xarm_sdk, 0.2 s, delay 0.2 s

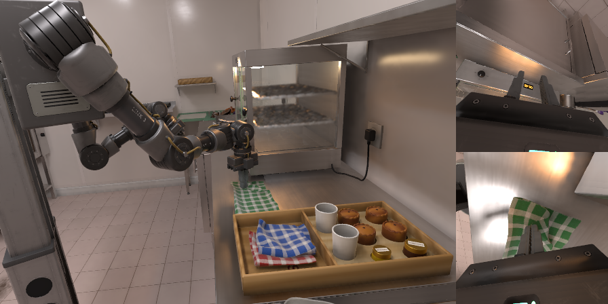R 573 -111 14, -2 0 -100, 100 6 -2, 2. L 505 232 122, 59 -7 -81, 12 99 0, 33. Base. Camera 49 -933 456, 47 83 -30, 86 -51 -7
right.set_servo_cartesian([573.2, -110.9, 14.2, -179.0, 0.0, 93.3])
right.set_gripper_position(12)
left.set_servo_cartesian([505.2, 232.1, 122.1, 179.9, 36.2, 173.3])
left.set_gripper_position(253)
base.move(0.0, 0.0, 0.0)

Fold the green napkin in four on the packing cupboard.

right.set_servo_cartesian([573.6, -112.1, 17.0, -180.6, -0.5, 93.3])
right.set_gripper_position(13)
left.set_servo_cartesian([506.2, 231.9, 121.6, 179.9, 36.1, 173.3])
